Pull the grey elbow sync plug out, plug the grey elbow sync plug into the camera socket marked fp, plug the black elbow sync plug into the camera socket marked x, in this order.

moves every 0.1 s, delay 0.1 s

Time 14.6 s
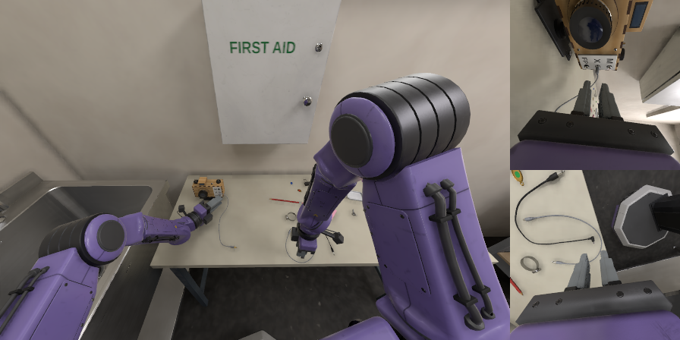C541 R541656321500600500487500401022e535522294 L460655380556514581524403501018e424577290 E484541

hold
hold
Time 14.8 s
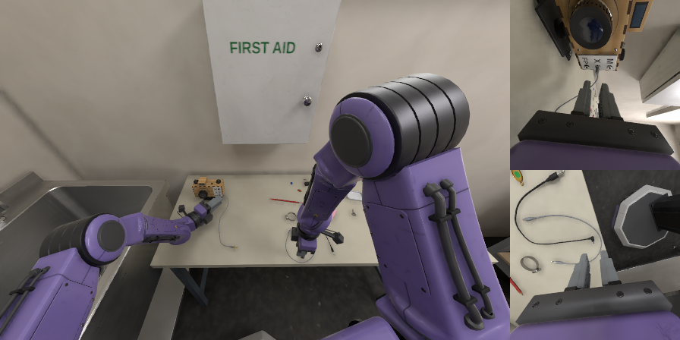C541 R541656321500600500487500401022e535522294 L460655380556514582524403501018e424577290 E484541

hold
R500506500500500500494 L500500504
R500513500 L500500508
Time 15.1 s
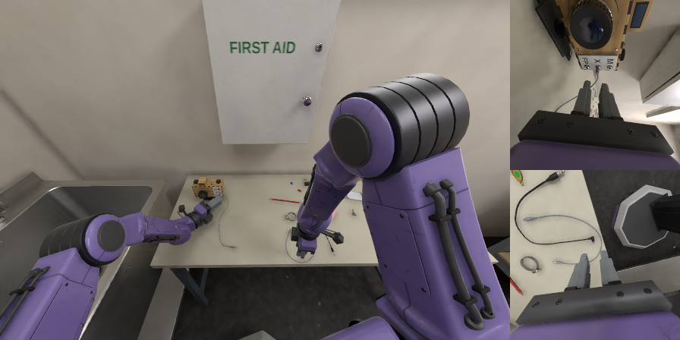C541 R541656321500600500487500401022e535522294 L460655380556515582524403501018e424577290 E484541

R500520501 L500501513500501500500
R500524502 L500501515
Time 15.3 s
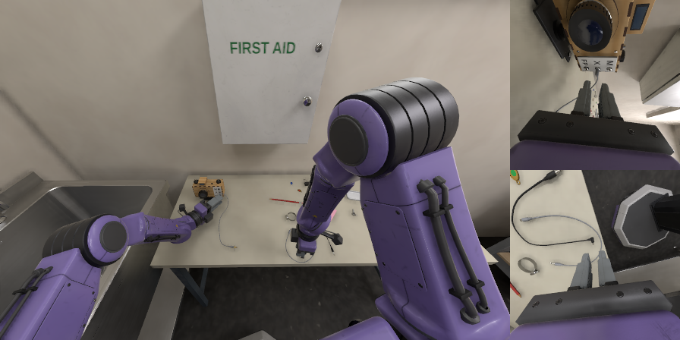C541 R541659321500600500487500401016e536523296 L460655382556514582524403500018e424578290 E484541

R500523502 L500500515
R500520500 L500500511
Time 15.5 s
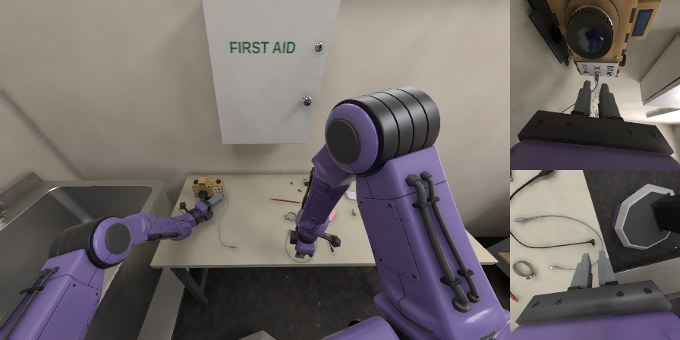C541 R541663321500600500487500401016e537526300 L460656384557514581524403500018e425580290 E484541

R500512500 L500499506
hold
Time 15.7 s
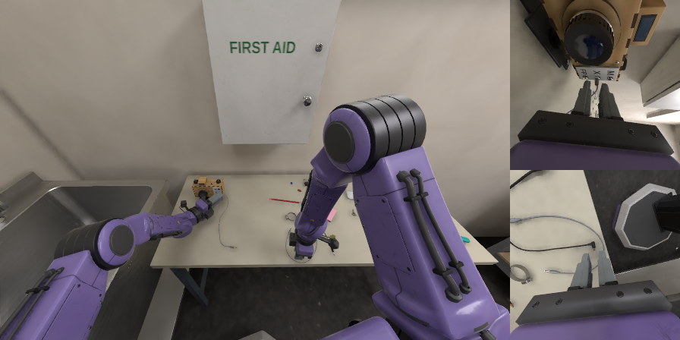C541 R541666322500600500487500401016e538529303 L460656386557515581524403500018e426581290 E484541

hold
L500500500500500500482
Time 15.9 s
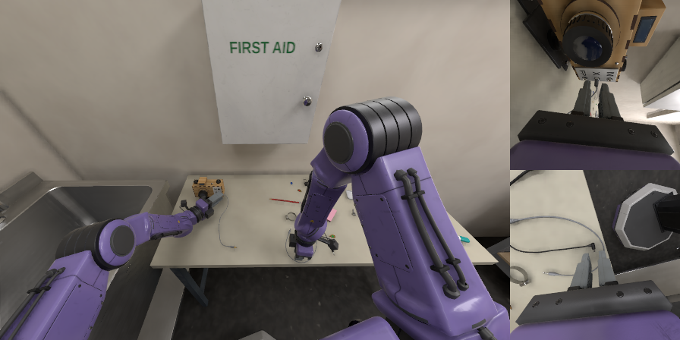C541 R541667322500600500487500401016e539530305 L460656387557514581524403500018e426582290 E484541

hold
L500500500
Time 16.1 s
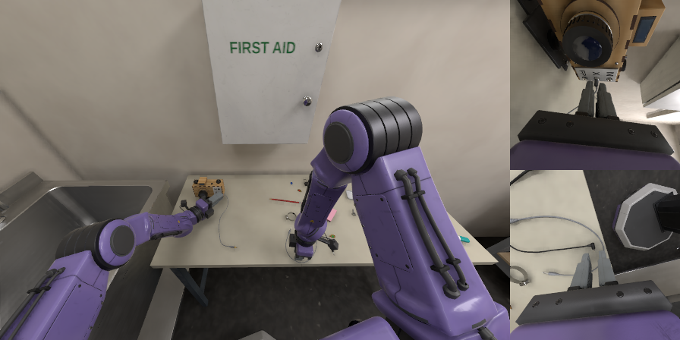C541 R541667322500600500487500401016e539530305 L460655387557514581524403500006e426582290 E484541

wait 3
L500500498
L500500495
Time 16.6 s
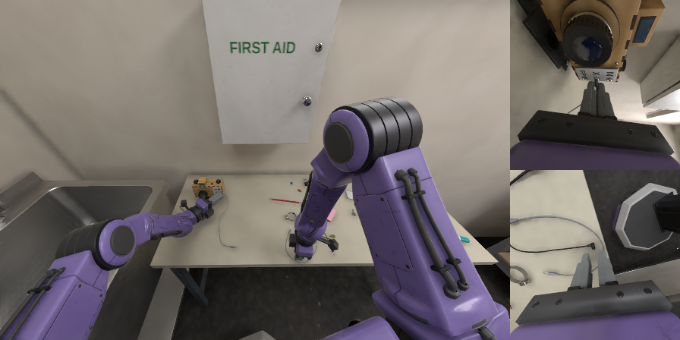C541 R541667322500600500487500401016e539530305 L460655387557514581524403500006e426582290 E484541

L500500491
L500501488500500502500
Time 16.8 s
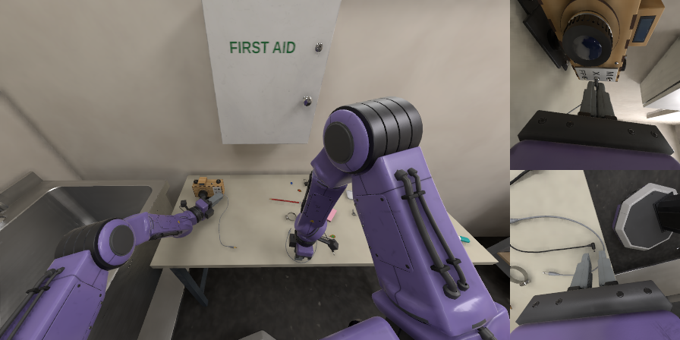C541 R541667321500600500487500401016e539530305 L460655386557514581524403500006e426581290 E484541

L500503489500500506500
L500505493500500511500
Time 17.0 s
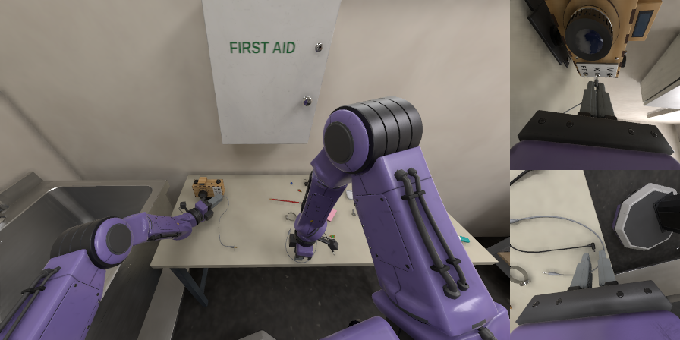C541 R541667322500600500487500401016e539530305 L460656384556515581525403500006e425580290 E484541

L500507496500500517500e501486500
L500508498500500520500e505486501
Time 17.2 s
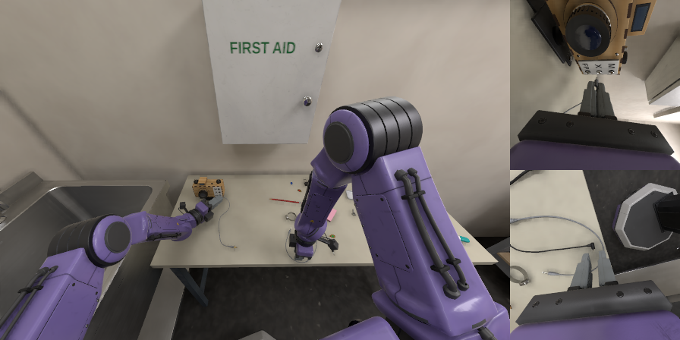C541 R541667322500600500487500401016e539530305 L460657383555519581532405500006e426578290 E484541

L499508498500500522500
L499509498499500522500
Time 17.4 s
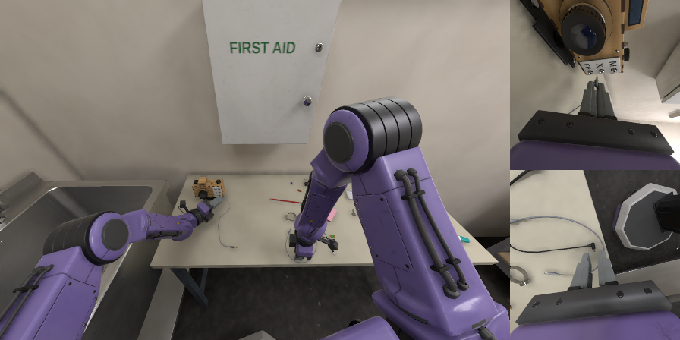C541 R541667321500600500487500401016e539530305 L460658382552526581544410500006e426575290 E484541

L499509498499500523500
L499509499499500522500
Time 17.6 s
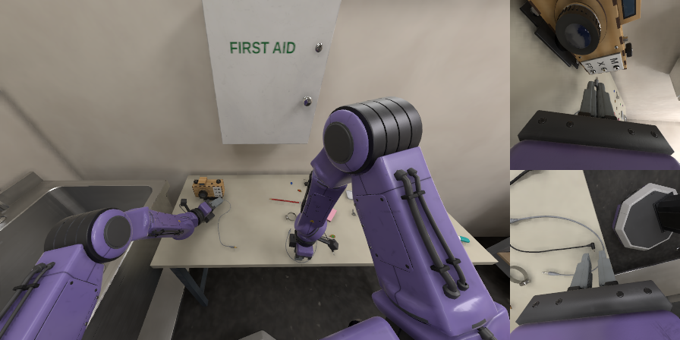C541 R541667322500600500487500401016e539530305 L460660382548533581556417500006e428573291 E484541

L499507501500500519500
L499505504500500514500
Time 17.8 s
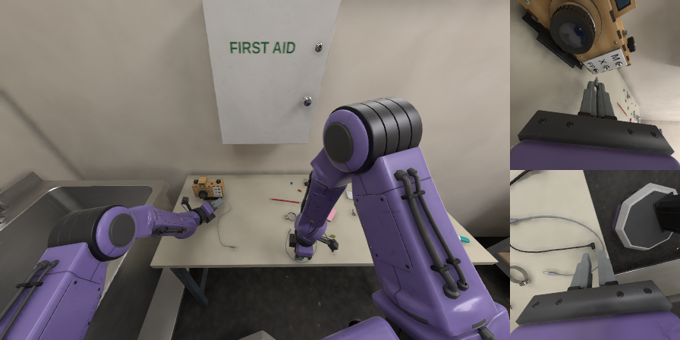C541 R541667322500600500487500401016e539530305 L460661382543539581567426500006e431570291 E484541

L499503506500500509500
L500501506
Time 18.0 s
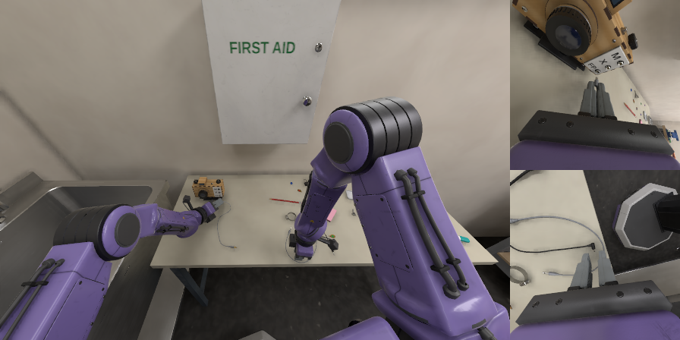C541 R541667322500600500487500401016e539530305 L459662383540543581573431500006e434569291 E484541

L499500504
hold
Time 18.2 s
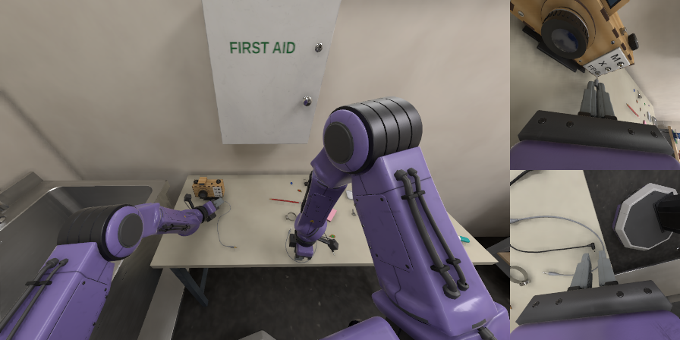C541 R541667322500600500487500401016e539530305 L459663384539544581574433500006e435570291 E484541

hold
hold
hold
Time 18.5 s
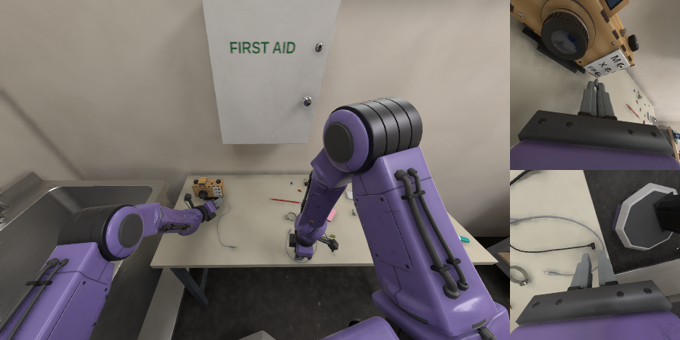C541 R541667322500600500487500401016e539530305 L459662384539544581574433500006e435570291 E484541

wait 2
L500500501
L500500503
L500500504
L500500505
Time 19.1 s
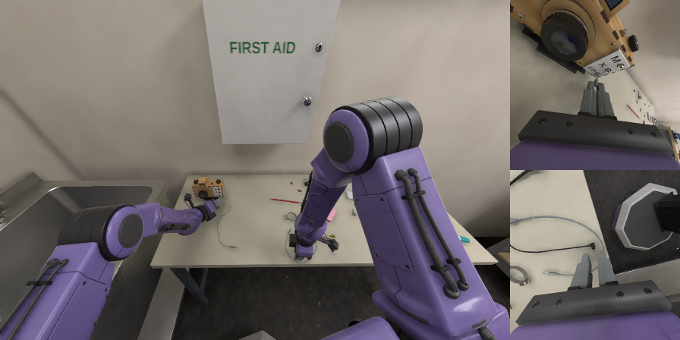C541 R541667322500600500487500401016e539530305 L459662385539544581574433500006e435570291 E484541

L500500505
L500500507
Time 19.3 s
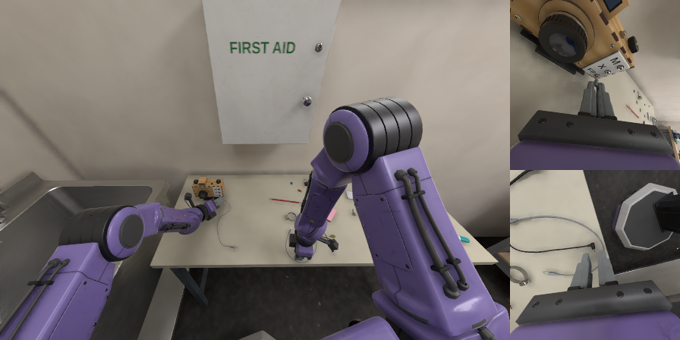C541 R541667322500600500487500401016e539530305 L459662385539544581574433500006e435571291 E484541

L500500508
L499500509
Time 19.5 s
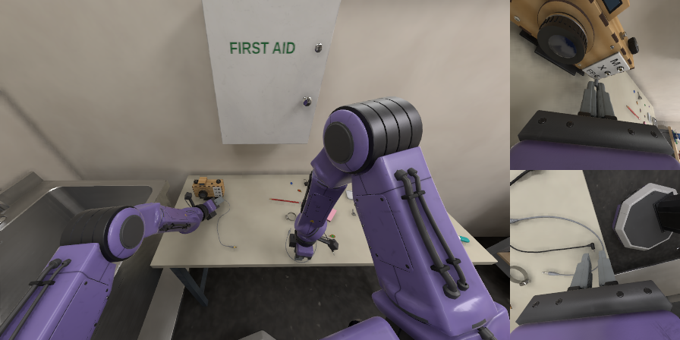C541 R541667322500600500487500401016e539530305 L459662386539544581574433500006e435571292 E484541

L499500509
L499500508
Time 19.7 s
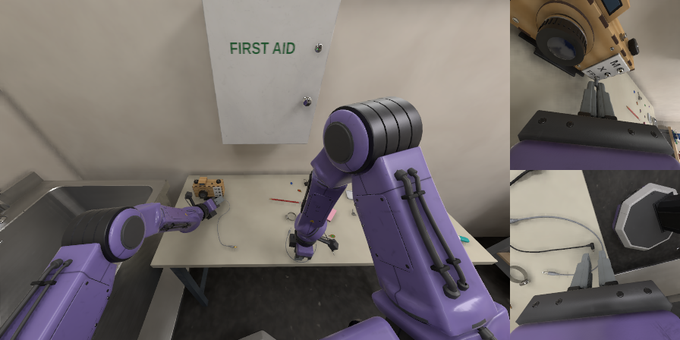C541 R541667322500600500487500401016e539530306 L459662387539544581574433500006e435572292 E484541

hold
hold
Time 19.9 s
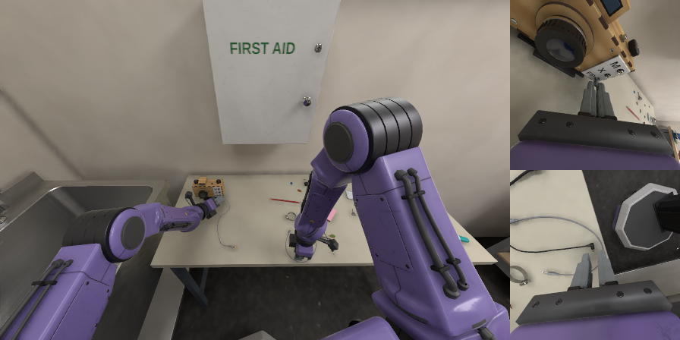C541 R541667322500600500487500401016e539530306 L459662388540544581574433500006e435572292 E484541

L500500503
L500500500
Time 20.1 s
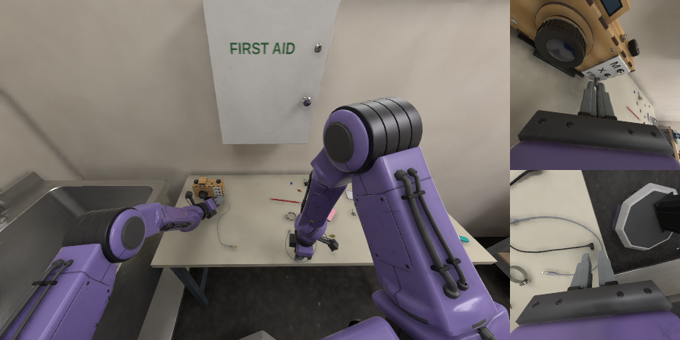C541 R541667322500600500487500401016e539530306 L459662388540544581574433500006e435572292 E484541

L500500499
hold
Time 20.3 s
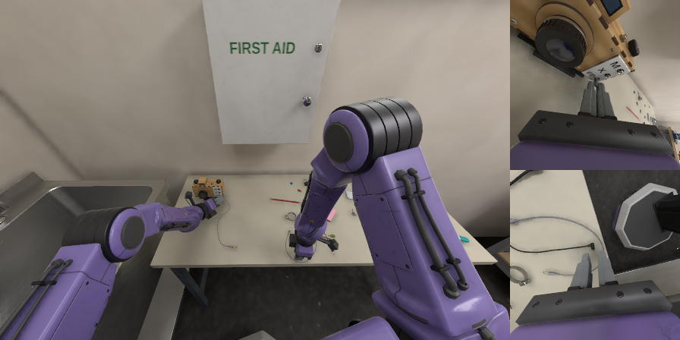C541 R541667322500600500487500401016e539530305 L459662387539544581574433500006e435572292 E484541

hold
hold
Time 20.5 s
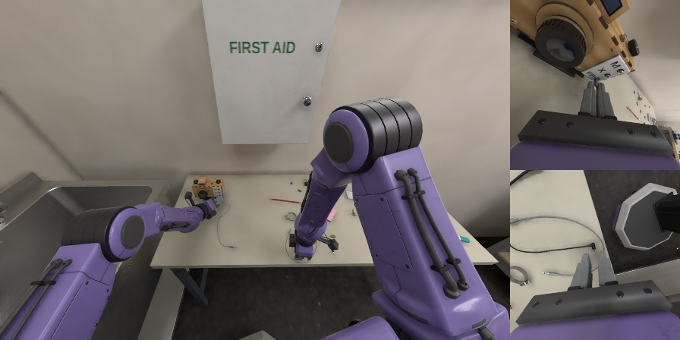C541 R541667321500600500487500401016e539530305 L459662387539544581574433500006e435571291 E484541

hold
hold
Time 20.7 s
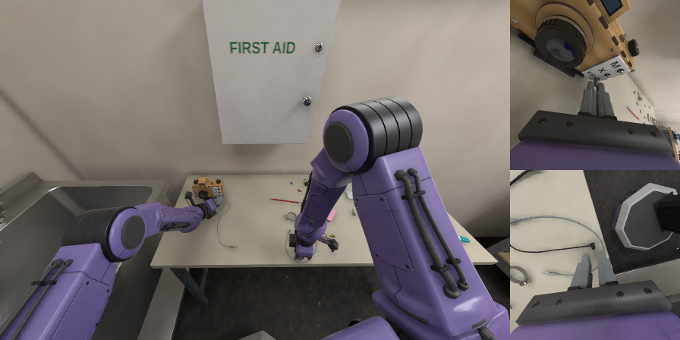C541 R541667322500600500487500401016e539530305 L459662387539544581574433500006e435572291 E484541

hold
L500500499
hold
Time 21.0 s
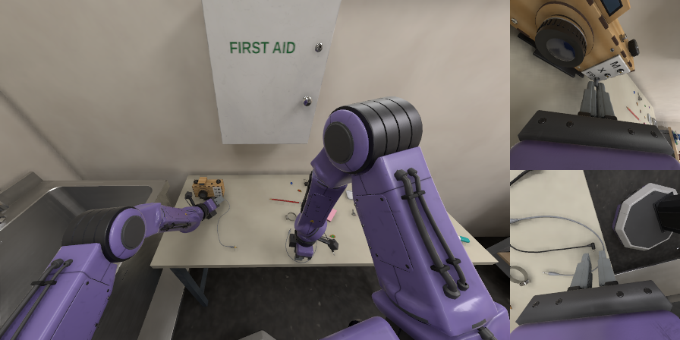C541 R541667322500600500487500401016e539530305 L459662387539544581574433500006e435572291 E484541

hold
R500501501500504500495 L500500499500500500510
R500503501500509500500 L500500499500500500508
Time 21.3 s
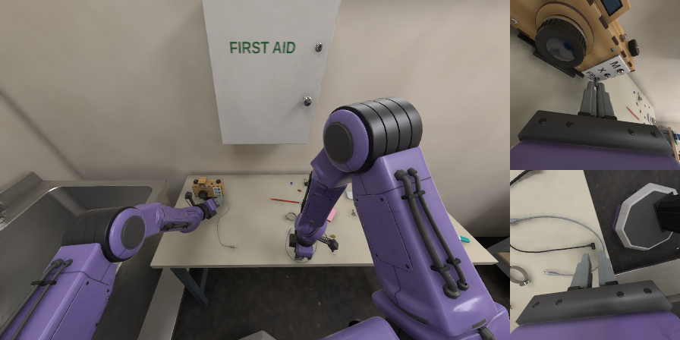C541 R541667322500600500487500401013e539530305 L459662387539544581574433500008e435571291 E484541

R500506502500513500500
R500508502500514500500
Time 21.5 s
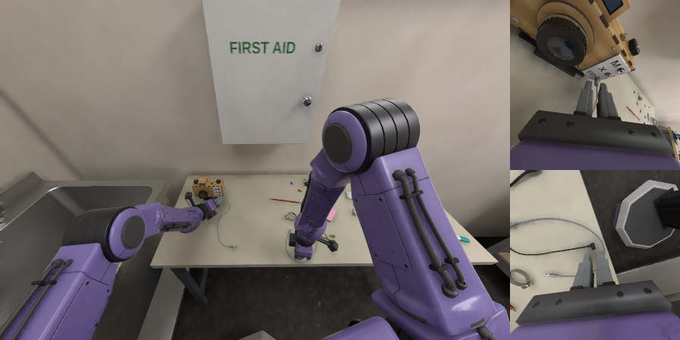C541 R541668322500600500483500402011e539530305 L459662387539544581574433500014e435572291 E484541

R500508502500511500500 L501499496
R500508501500508500500 L500499491500500500506e497493499
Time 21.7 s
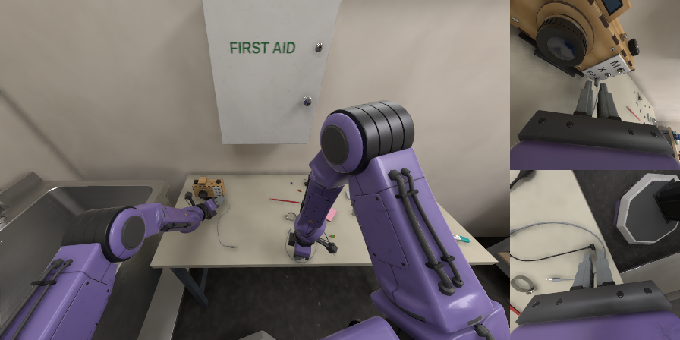C541 R541669322500600500472500404011e539532306 L459662387539544581574433500014e435571291 E484541

R500506500 L500498483e497487498
R500505500 L500497477e491484497
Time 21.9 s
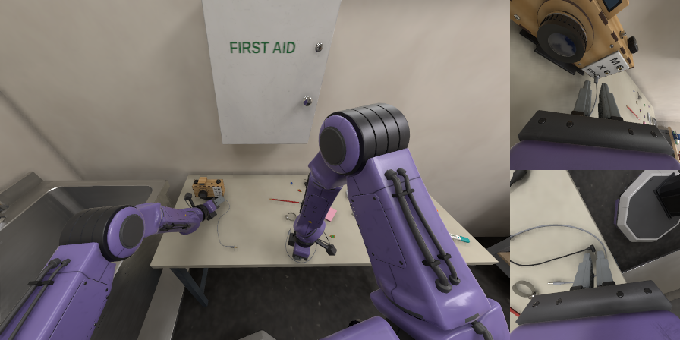C541 R541671322500600500468500405011e539533307 L459662385539544581574433500020e435570291 E484541

L500495475e490483497
L501495477e488484496
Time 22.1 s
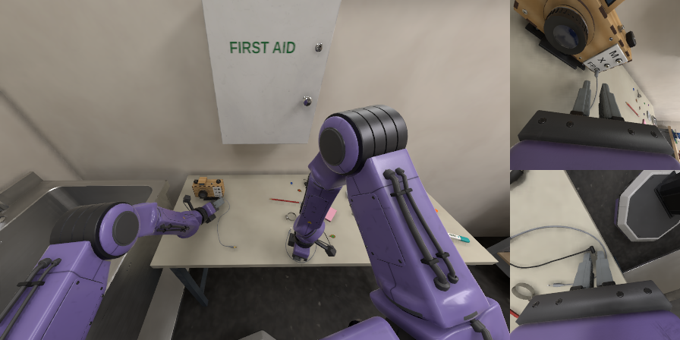C541 R541671322500600500467500405011e539534308 L459662380539544581574433500020e434568291 E484541

L501496485e495488497
Le496496499
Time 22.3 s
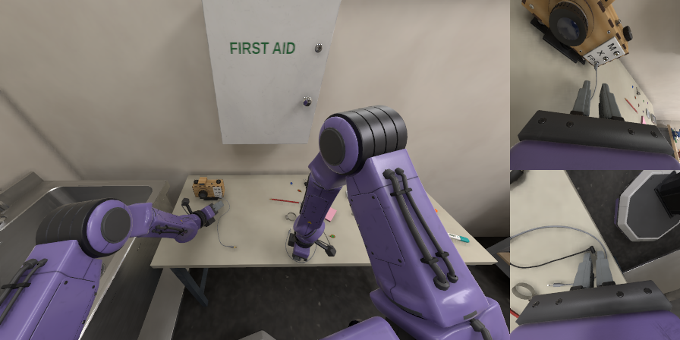C541 R541672323500600500467500405011e539534309 L459661376539544581574433500020e432565291 E484541

hold
hold
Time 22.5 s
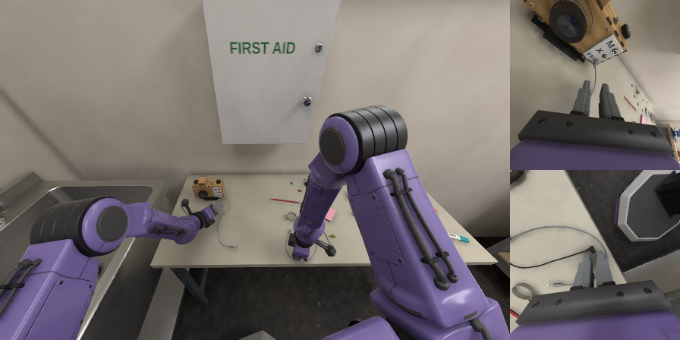C541 R541672323500600500467500405012e539534309 L460660375539544581574433500020e432563290 E484541

hold
hold
hold
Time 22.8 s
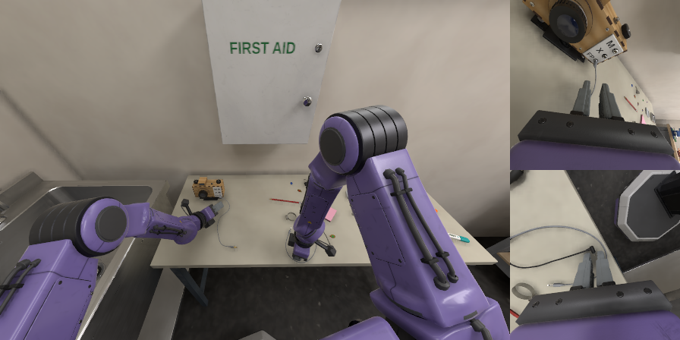C541 R541672323500600500467500405012e539534309 L460660375539544581574433500020e431564290 E484541

L500500501
hold
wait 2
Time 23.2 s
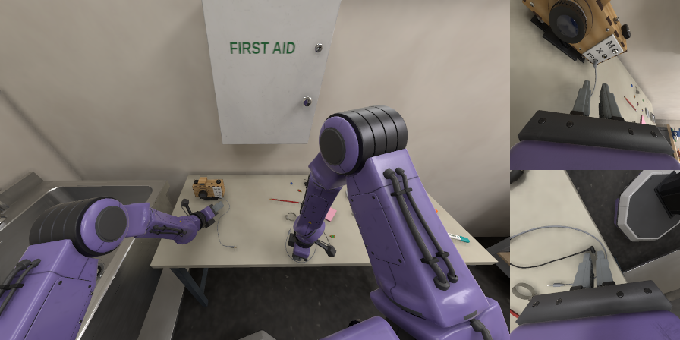C541 R541672323500600500467500405012e539534309 L460660376539543581574433500020e431564290 E484541

R499500498500492500500
R499499497500486500497
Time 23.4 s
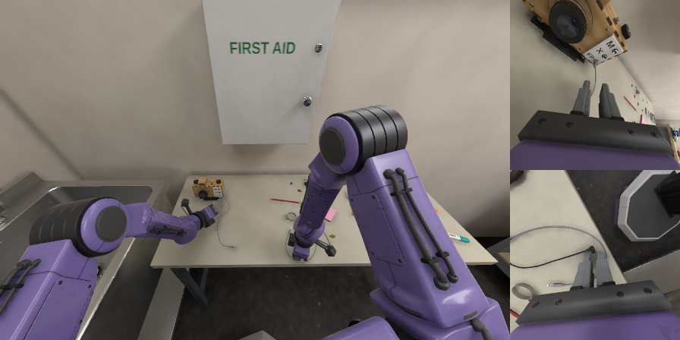C541 R541672323500600500468500405011e539534309 L460660376539544581574433500020e431564290 E484541

R499499497500486500500
hold
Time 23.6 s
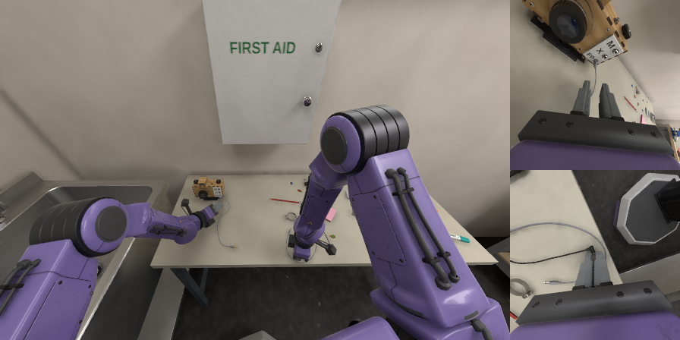C541 R541671322500600500477500403007e540534308 L460661376539544581574433500020e431564290 E484541

hold
hold
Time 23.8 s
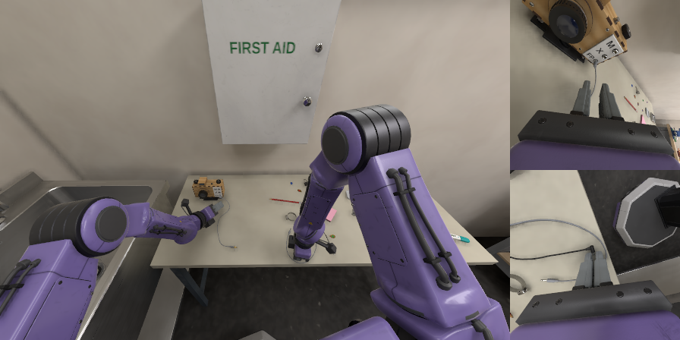C541 R541671322500600500481500402007e540533308 L460660376539544581574433500020e431564290 E484541

R500500500500500500493
hold
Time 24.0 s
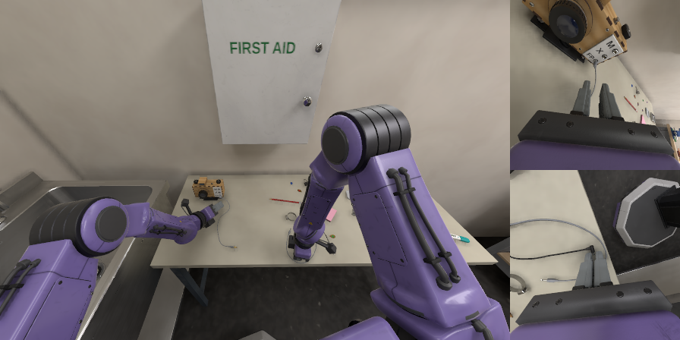C541 R541671322500600500481500402003e540533308 L460660376539544581574433500020e431564290 E484541

hold
hold
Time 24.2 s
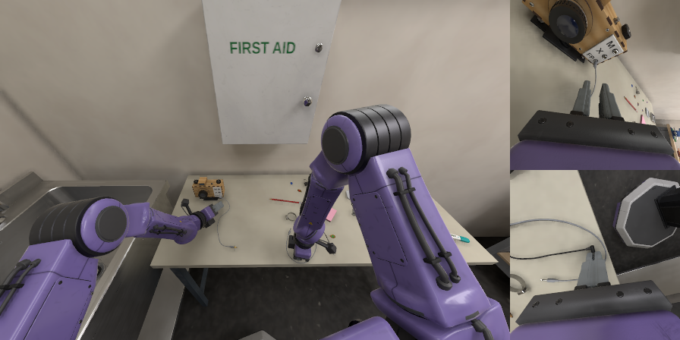C541 R541671322500600500481500402003e540533308 L460660376539544581574433500020e431564290 E484541

R501492502 L500499499500500498500
R502482504500501500500 L502497497500500496500
R506470510500502500500e489478476 L503496494500500494500
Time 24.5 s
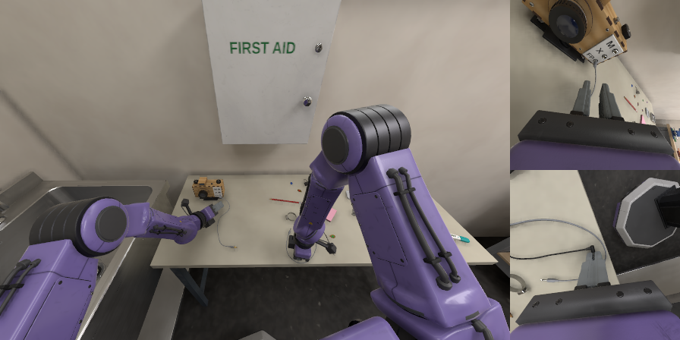C541 R541671322500600500481500402003e540533308 L460660376539543581574433500020e431564290 E484541

R510461514500504500500e487475470 L504495492500500493500
R515454520500506501500e488475467 L504494492500500493500
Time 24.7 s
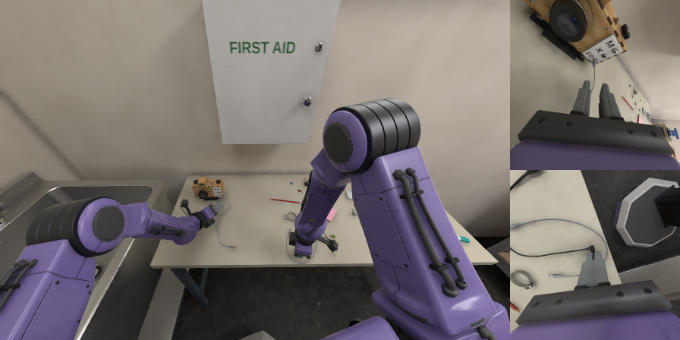C541 R542666323500600500480500402003e539529304 L460660375541542581572430500020e430563290 E484541

R517450522499508501500e491476466 L504494492500500492500
R519446522498512501500e493478466 L504494493500500492500
